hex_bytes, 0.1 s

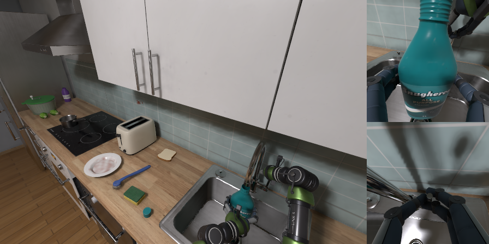R 426 615 598, 32 72 62, 88 1 -47, 0, tips 0 -9 144, 12 5 147, -12 -7 139. L 259 675 484, 46 23 86, 88 0 -47, 92, tips 0 54 145, 12 -54 147, -12 -55 146. Camera 1667, 0 47 88, 100 0 0

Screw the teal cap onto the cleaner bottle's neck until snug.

7F97FA7FE800800800FFF8007C58148008348148008008007ED7BA7D580080080063E800800800800800800800800800
